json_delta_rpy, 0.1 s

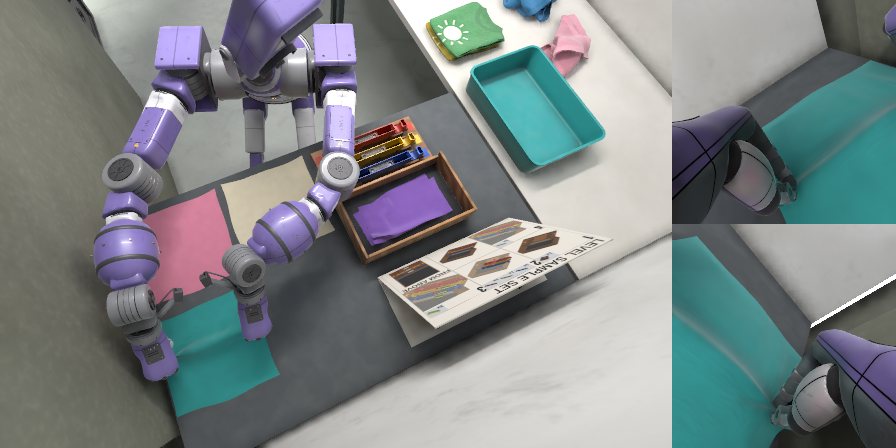R 801 -236 31, 10 -24 -97, 93 36 0, 0, tips 14 37 125, 17 50 125, 7 45 63, -10 43 55. L 733 -47 31, 3 -13 -99, -97 -22 0, 0, tips 13 -36 124, 18 -44 123, 6 -45 63, -10 -43 55. Base. Camera 780 122 933, -31 6 -95, 6 100 4

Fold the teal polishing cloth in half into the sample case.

{"left": {"thumb": {"thumb_x": -1.0, "thumb_y": 9.9, "thumb_z": 4.0}, "index": {"index_x": -1.0, "index_y": -9.3, "index_z": 4.1}, "middle": {"middle_x": 0.0, "middle_y": -1.0, "middle_z": -2.0}, "ring": {"ring_x": 0.0, "ring_y": 0.0, "ring_z": -1.0}}}
